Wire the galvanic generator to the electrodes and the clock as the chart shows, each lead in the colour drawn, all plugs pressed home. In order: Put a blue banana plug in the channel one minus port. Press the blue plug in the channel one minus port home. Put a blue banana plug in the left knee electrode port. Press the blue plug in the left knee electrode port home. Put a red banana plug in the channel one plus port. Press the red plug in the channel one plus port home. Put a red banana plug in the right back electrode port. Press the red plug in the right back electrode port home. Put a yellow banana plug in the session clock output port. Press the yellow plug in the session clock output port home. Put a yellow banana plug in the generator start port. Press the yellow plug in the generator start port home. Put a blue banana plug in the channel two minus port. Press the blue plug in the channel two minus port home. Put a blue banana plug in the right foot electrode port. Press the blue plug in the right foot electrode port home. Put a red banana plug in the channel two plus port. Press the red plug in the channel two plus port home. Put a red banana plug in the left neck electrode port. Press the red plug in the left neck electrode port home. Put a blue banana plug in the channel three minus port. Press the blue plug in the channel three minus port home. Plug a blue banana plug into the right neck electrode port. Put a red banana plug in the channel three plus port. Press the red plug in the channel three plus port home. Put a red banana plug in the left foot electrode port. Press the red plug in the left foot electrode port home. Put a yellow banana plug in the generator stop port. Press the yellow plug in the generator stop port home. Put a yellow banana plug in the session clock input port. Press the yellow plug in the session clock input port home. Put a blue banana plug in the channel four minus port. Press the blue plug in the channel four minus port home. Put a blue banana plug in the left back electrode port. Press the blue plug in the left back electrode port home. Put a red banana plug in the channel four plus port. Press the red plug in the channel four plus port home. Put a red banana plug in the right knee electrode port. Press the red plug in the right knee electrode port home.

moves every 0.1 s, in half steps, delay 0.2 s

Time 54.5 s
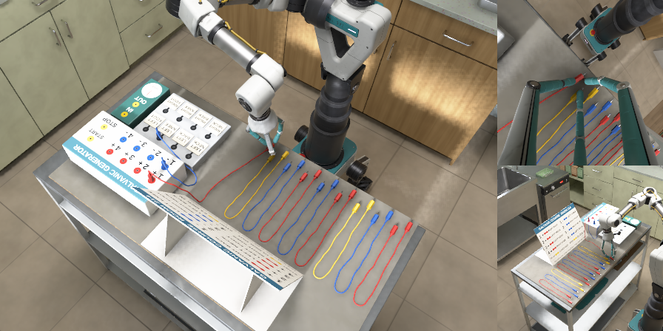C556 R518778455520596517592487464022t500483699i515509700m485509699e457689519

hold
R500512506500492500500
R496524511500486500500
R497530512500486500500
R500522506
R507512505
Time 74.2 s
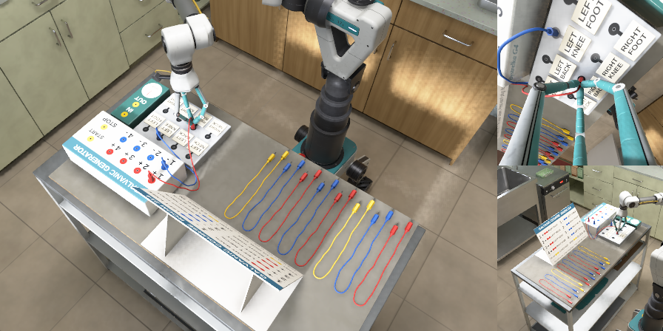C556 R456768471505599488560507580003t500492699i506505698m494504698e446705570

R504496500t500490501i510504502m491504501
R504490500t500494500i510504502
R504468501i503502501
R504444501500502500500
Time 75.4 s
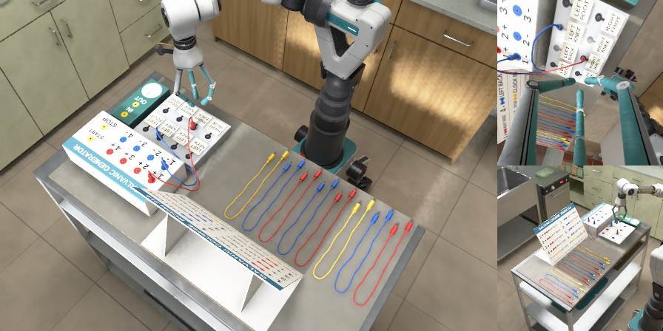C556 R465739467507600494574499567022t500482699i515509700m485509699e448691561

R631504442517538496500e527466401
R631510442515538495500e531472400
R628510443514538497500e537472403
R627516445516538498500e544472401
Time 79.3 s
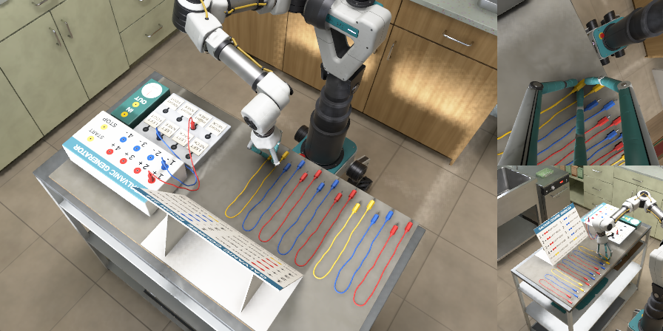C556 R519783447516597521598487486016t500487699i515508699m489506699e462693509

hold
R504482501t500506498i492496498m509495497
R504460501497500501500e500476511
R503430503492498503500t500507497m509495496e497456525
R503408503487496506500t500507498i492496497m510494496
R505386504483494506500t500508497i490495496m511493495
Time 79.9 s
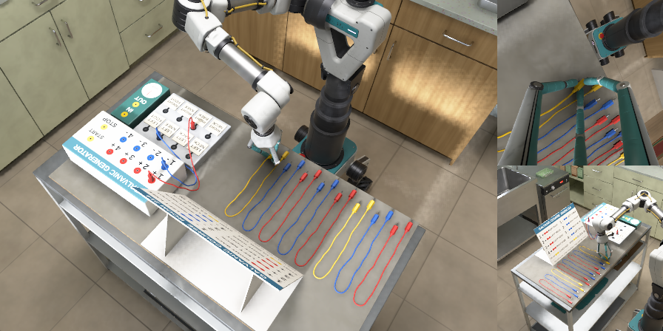C556 R519781447516597521598487486013t500488699i514507699m490506699e462692509

R502372505480494507500t500508497i488494496m512492495e499434547
R494364509478492506500t500510496i487493495m513491494e495432561
R481366516477492508500i486492495m515490494e494436569
R452382528479492509500t500511496i485491494m516490493e481458585
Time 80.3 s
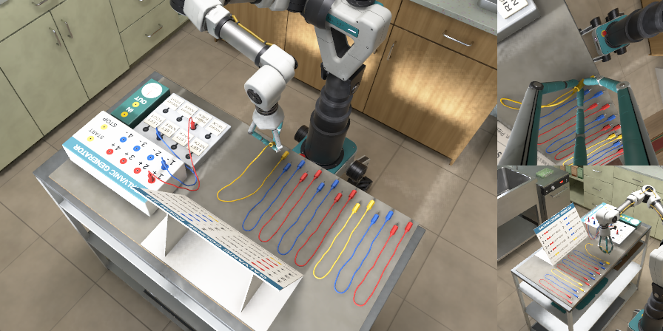C556 R518763447512599512599489489012t500489698i514507699m491506699e462682516

R424404539479492509500t500512496i483491493m517489492e470478602
R400436551479492509500t500513495i482490492m518488491e459502619
R387462556479492509500t500514495i481489492m520487491e458518627
R381482560479492509500e458538632
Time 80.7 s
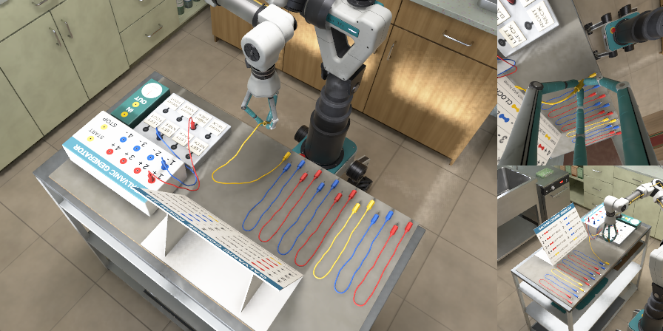C556 R511742450507600498600493496011t500490698i513507699m491506699e459672530

R378490559478492511500e466544635
R378494559478492511500
R379494560480492513500
R379494560480492513500
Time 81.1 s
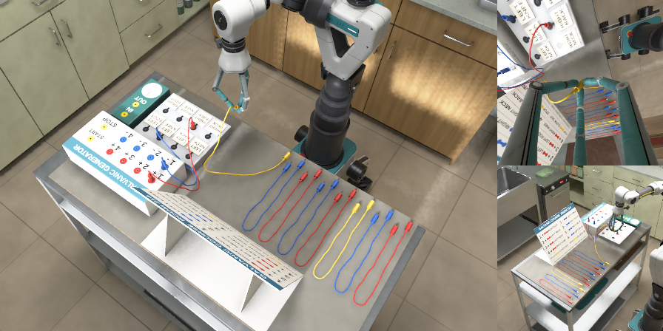C556 R490737459502599485600498501011t500490698i513507699m492505699e452677553

R379494560480492513500e500556625
R379492560480492513500
R379492560480494513500i480489491m519487491
R379494560480494513500
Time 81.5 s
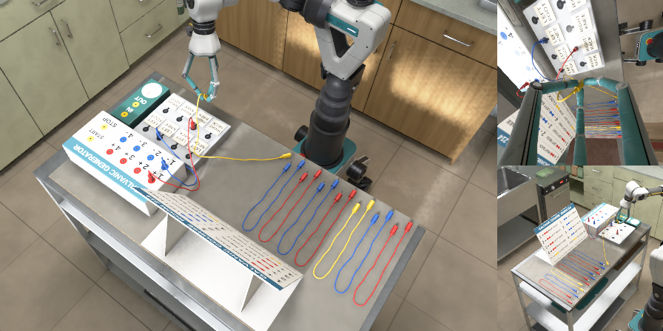C556 R464736470496596471600506507011t500490698i513507699m492505699e450689581

R378494559480494513500
R378494559480492513500
R379494560480494513500
R379500560480494513500
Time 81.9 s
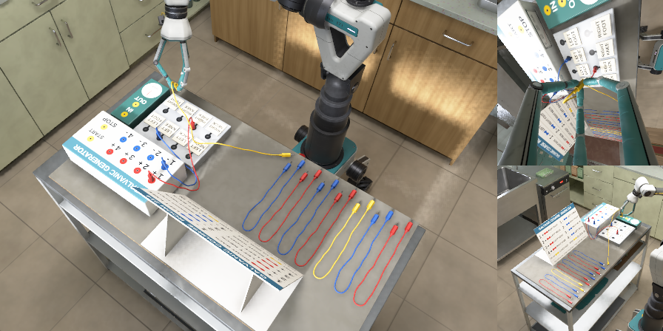C556 R445735478491591460599513509011t500490698i513507699m492505698e453697594

R382510559479494515500
R391536553479494515500
R404564548481494516500
R432596535481496514500
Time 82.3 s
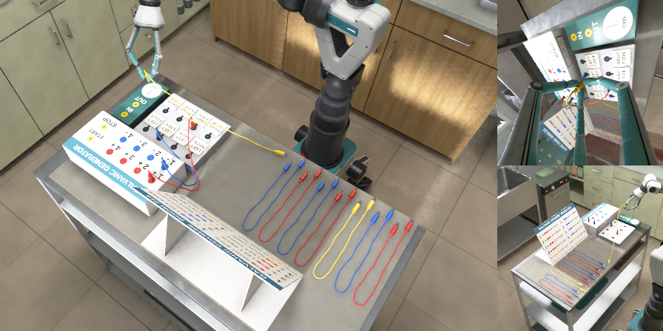C556 R423735488487585449597522511011t500490698i513507699m492505698e458705608

R461612523484496513500
R487612512488498508500t500514495i478488490m520487491
R499594504t500517494i475486488m523485489
R503560499t500513496i480489491m518487492
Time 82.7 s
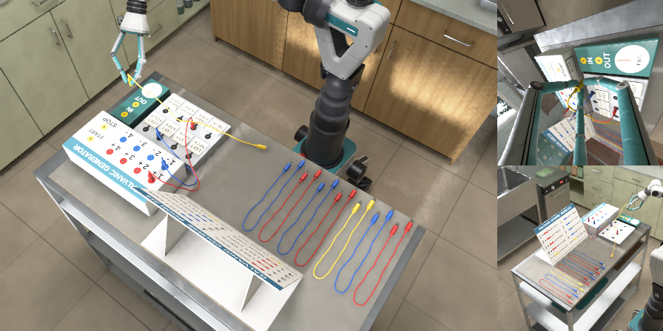C556 R408749494482577439594531512011t500490698i513507699m492505698e464711618

hold
R504504500
hold
hold
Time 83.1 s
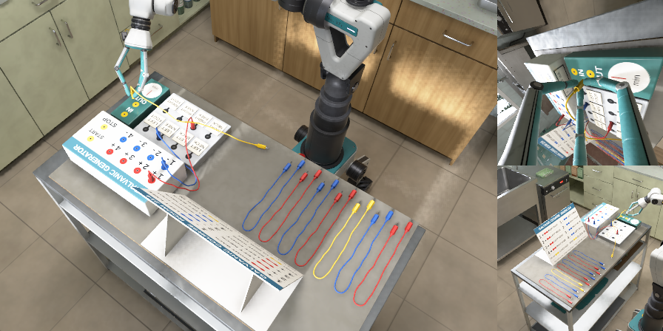C556 R408762494481575437594533511011t500490698i513507699m491505699e466713621

hold
hold
hold
R503494499
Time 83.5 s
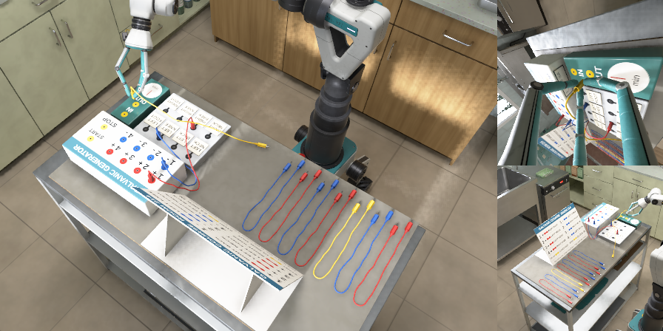C556 R408762495481575437594533511011t500490698i513507699m491505699e466713621

hold
hold
hold
hold
hold
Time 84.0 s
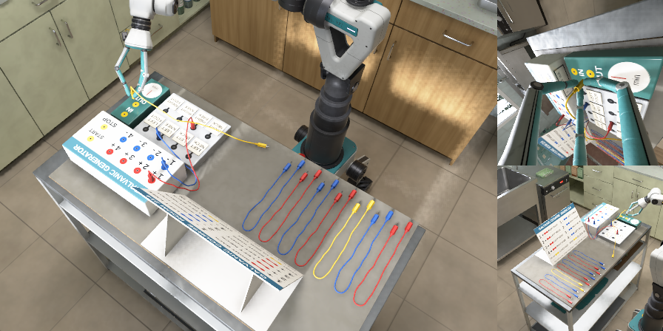C556 R408762494481575437594533511011t500490698i513507699m491505699e466713621

Ri480488490m518488492
hold
hold
R503508499
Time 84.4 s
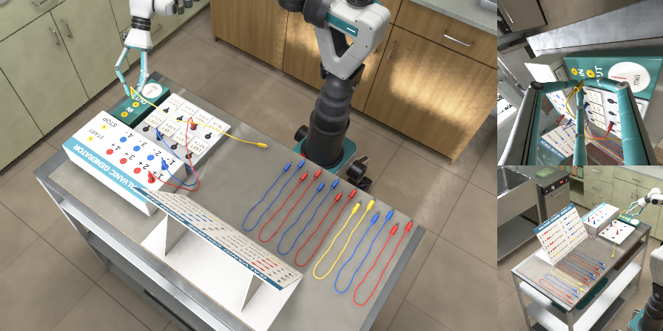C556 R408762494481575437594533511011t500490698i513507699m491505699e466713621

R503518499
R503522499
R503518499
R502510501
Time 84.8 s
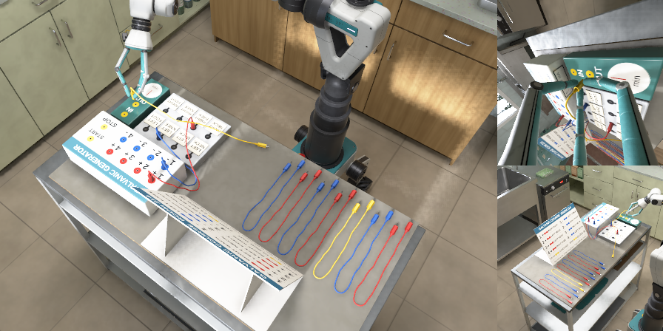C556 R408763494481575437594533511011t500489698i513507698m491505699e466713621

R502508501
R502512501
R504516500
hold
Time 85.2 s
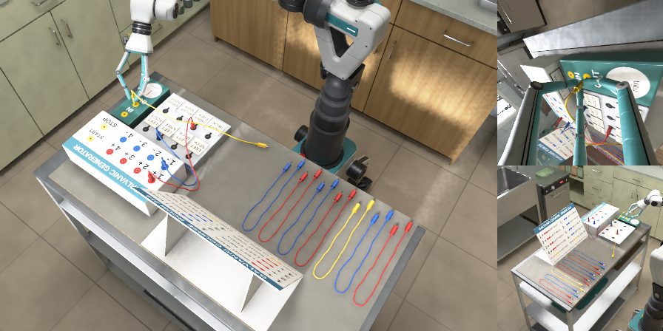C556 R407766494481575437594533511011t500489698i513507698m491505699e466714621

R504508500t500515495i481488491m520489491
Rt500517494i478487490m523488490
Rt500520492i475486488m526486488
Rt500521492i474485487m528485487
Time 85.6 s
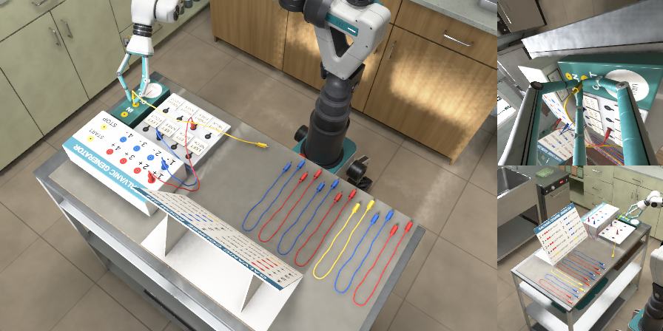C556 R408768494481575437594533511009t500490698i511506697m491504698e466714621

hold
R503508499t500520492
R503516499
R503518499
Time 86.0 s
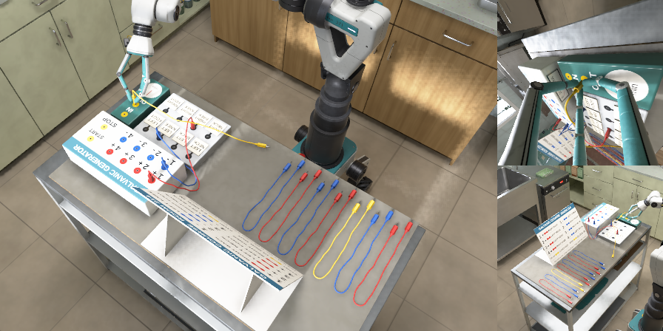C556 R408768494481575437594533511008t500490698i511506697m491504698e466714621

R503514499t500515494i481488491m521489491
R503504499t500505498i494496498m508496497
R503496499t500499500i501501501m500501500
R503492499i502502501m500502500
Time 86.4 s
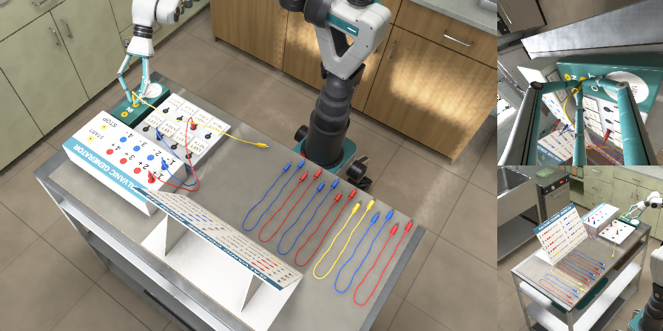C556 R408769494481575436594533511008t500490698i510505696m491503698e466714621

R501492498503500499500t500499500i503502501m500502500
R502488494517500496500m500501500
R501480492531500493500
R501474487541500488500i501500500
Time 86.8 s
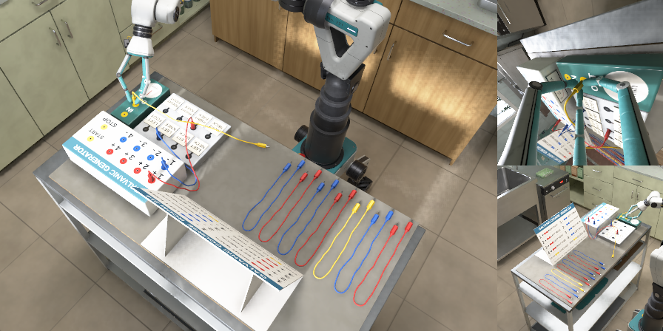C556 R408769494481576437594533511013t500488698i512507697m489505699e466714620

R501468487546500486500
R501466487546500486500
R501464487548500487500t500499500i499500500m498501499
R502474490548500487500t500497501i500500501m497502500
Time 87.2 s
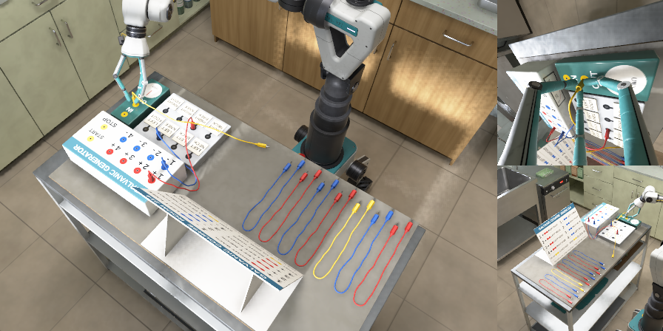C556 R407766494487590457596522518014t500487698i513507697m489506699e456710605

R502484490546500488500t500497501i501501502e463464393
R502492494532500491500t500497501m498502501e478476427
Ri501501501
R504496501
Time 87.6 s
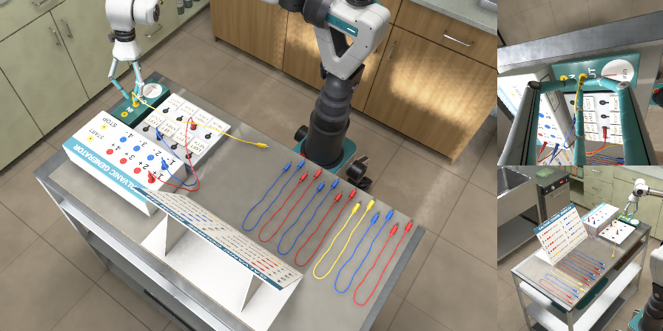C556 R408763494495598483597508523019t500484699i514508699m486508699e449704587

hold
hold
hold
hold
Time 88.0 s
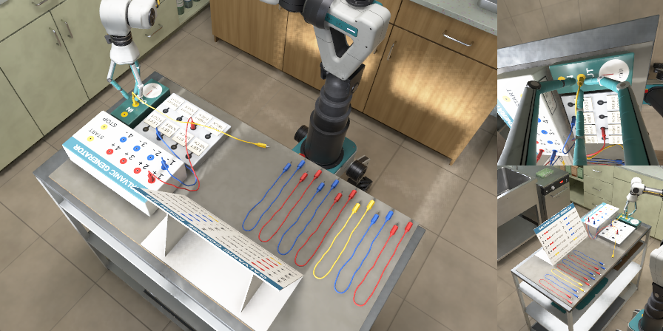C556 R408763494496599487597506523021t500483699i515508699m486508699e449704586

R504498501
R502500501
hold
hold
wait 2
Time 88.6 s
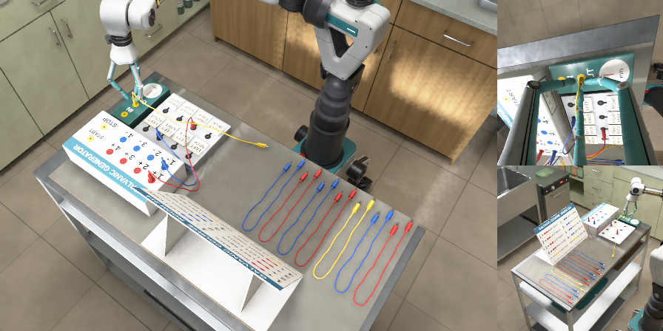C556 R407763494496599487597506523021t500483699i515508699m486508699e449704586

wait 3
R504494500t500504500i496498500m504498500
Rt500504499i495497499m505497499
Rt500501500i499500500m501499500
R504496500t500504500i497498500m504498500
R504496500t500503501
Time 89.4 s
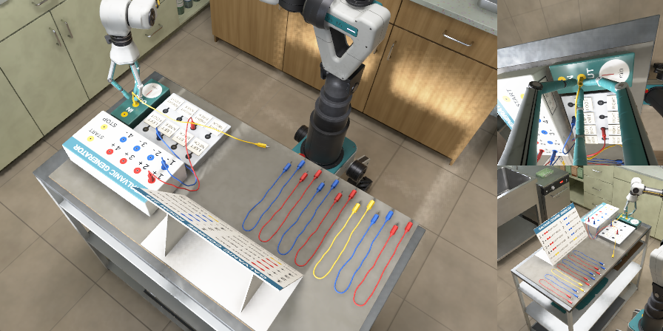C556 R408763494496599487597506523013t500487699i511506699m489506699e449704586

Rt500504500m504498500
Rt500505500i497498500m504498500
Rt500505500i497498500m504498500
Rt500501500i496498500m504497500
Rt500504498i495498498m505497498
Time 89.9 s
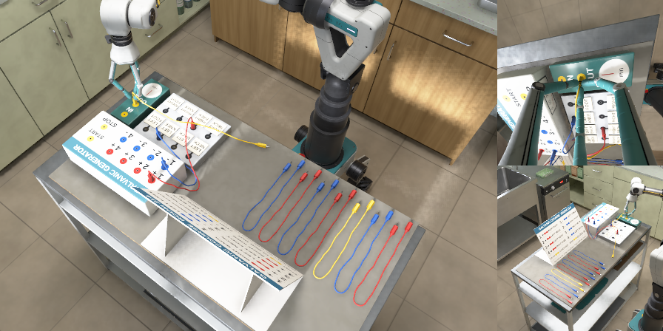C556 R408763494496599487597506523005t500491699i508505699m493504699e449704586

Rt500509497i490495496m510494496
R502500501
R504508500
R504520500
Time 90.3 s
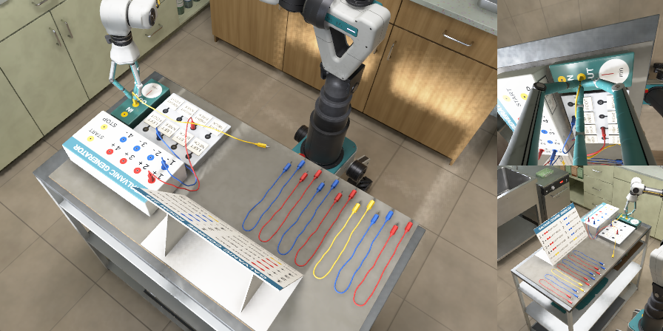C556 R408763494496599487597506523003t500492699i507504699m494504700e449704586

R504532500
R502538501
R500538500
R500532500503500499500
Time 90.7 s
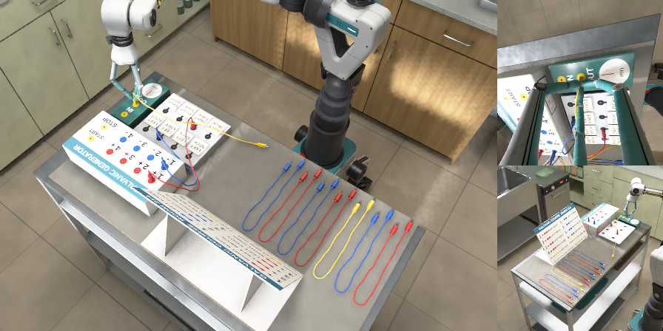C556 R408764494496599487597507523002t500493700i506504698m494504700e449705586

R502528501
hold
hold
R502516501t500507498i493496499m508495497
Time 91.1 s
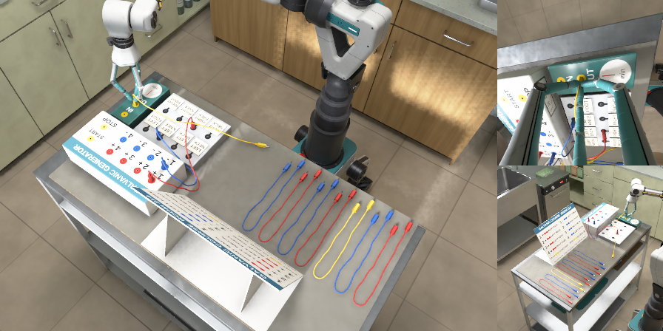C556 R408765494495599487597508523002t500492700i506504698m494503699e449705586

R502508501t500500498i499499500m501499498
R502502501t500493500i506503502m494504500
R504498501t500491500i509505502m491505500
R504494500t500491501i511506503m492505501
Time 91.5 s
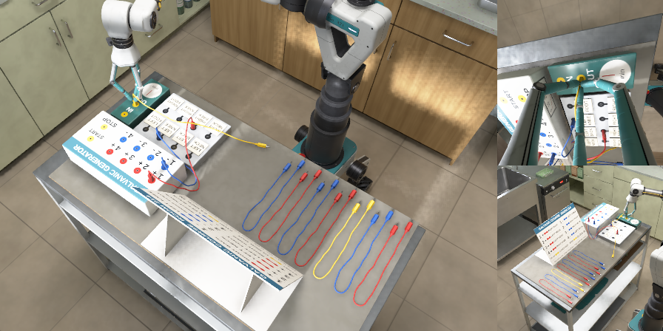C556 R408765494496599488597507523004t500491699i506504697m493504699e449705586

R504486500t500496500
R504464500i501501500m499501500
R504440500t500501500
R507412499501506498500i499499500e500468489
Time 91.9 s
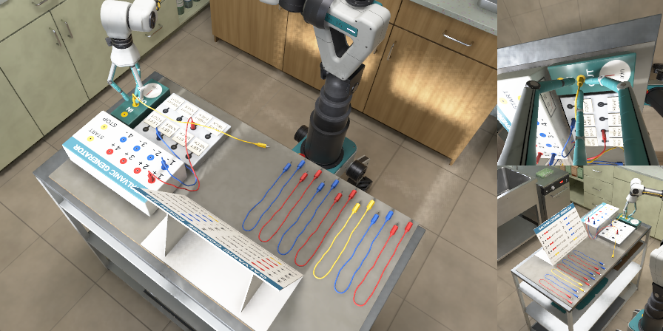C556 R408765494496599488597506523024t500482700i516509700m484509699e449705586

R515392495500512496500
R537384487500524494500
R562392479500534489500
R594422469501542487500
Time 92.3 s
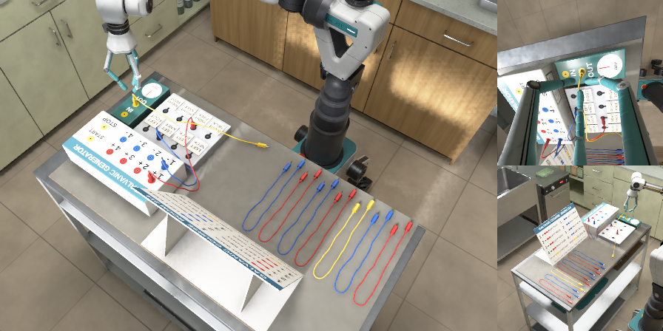C556 R410747493497599488599505516023t500483700i515509700m485509699e449699583

R614454462501544486500
R629482457503544486500e500480483
R634496456503544486500e499482480
R634502456503544486500e500480478
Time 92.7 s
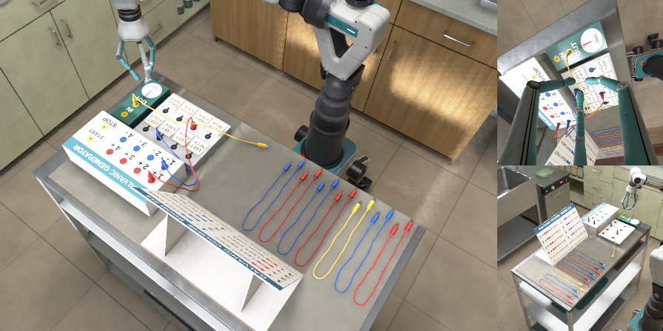C556 R428737487501599488600497491022t500483700i515509700m485509699e449694579

R634504454503544486500
R632506456504544484500
R634506454504544484500
R634504456504544484500e500480461
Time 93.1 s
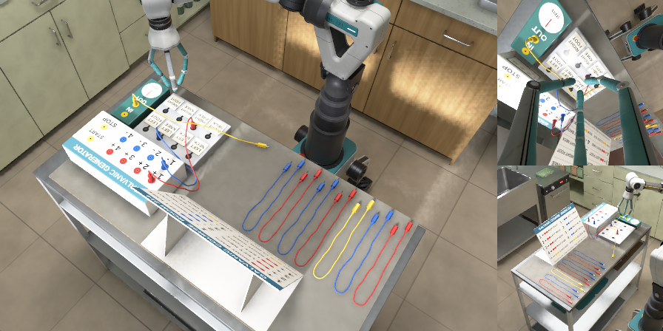C556 R451738479506599490593491464022t500483700i515509700m485509699e449690575

R634504456505542487500e503474456
R632504456505544487500e504472452
R632504456505544487500e506474442
R634506456506544485500e507476440
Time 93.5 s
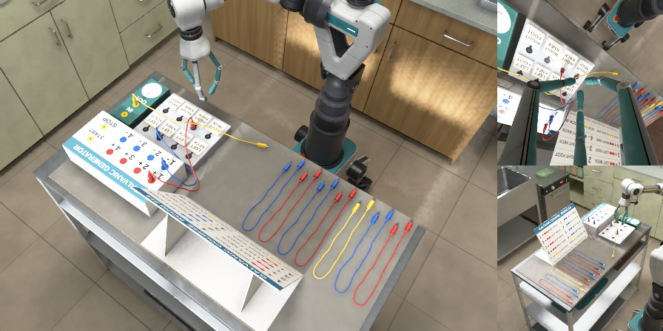C556 R471739472510599490582486444022t500483700i515509700m485509699e449687568

R632512456508542486500e510472437
R627528458508542486500
R614552462508544486500
R589584471508544486500
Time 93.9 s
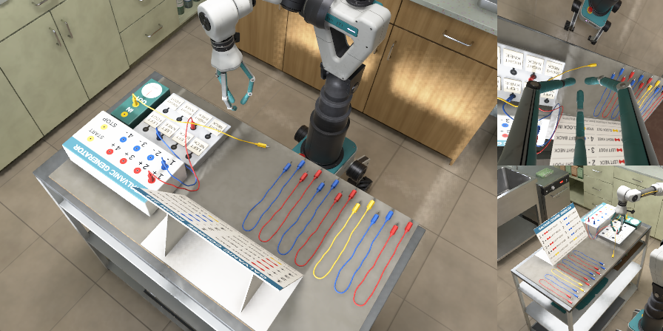C556 R497741463516598491560483422022t500483700i515509700m485509699e451680553

R559610481510544487500
R532626491510542487500e485552483
R514628497509540488500e483558493
R504616501506534490500
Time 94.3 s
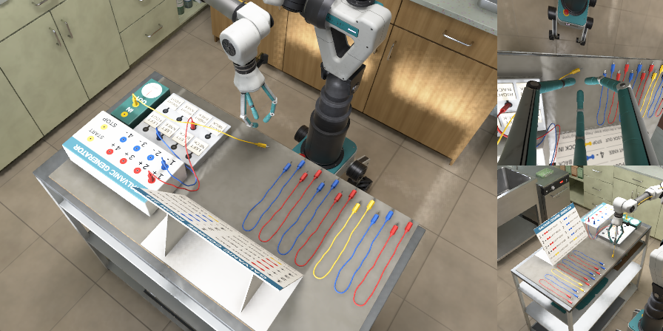C556 R510759459521597492536485408022t500483700i515509700m485509699e451685545

R502598501505526493500
R502562501
hold
hold
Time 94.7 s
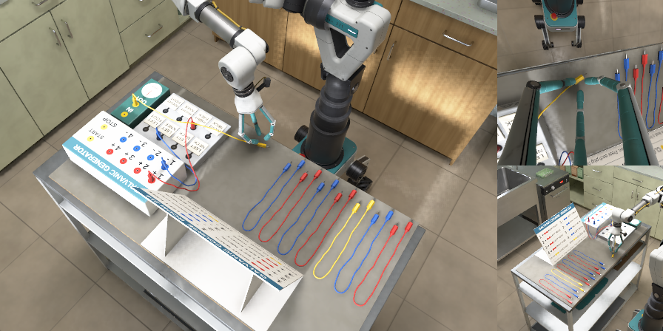C556 R510776459525597492520487403022t500483700i515509700m485509699e449692544

hold
hold
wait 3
R504512501500488500500e498506499
R504524501500478500500e499514493
